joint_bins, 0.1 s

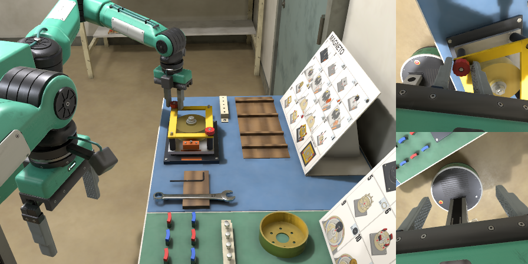R joints 109 40 -81 125 -66 99 -92, 404 -130 285, 0 0 -100, 0 -100 0, 110. L joints 78 112 -87 129 88 -81 98, 299 544 86, 0 0 -100, 99 -16 0, 33. Torso joints 582. Base. Camera 730 -471 731, -27 78 -57, 95 31 -2

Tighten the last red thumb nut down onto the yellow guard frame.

128 128 128 128 128 128 128 255 126 129 129 128 128 129 172 76 128 128 128 128
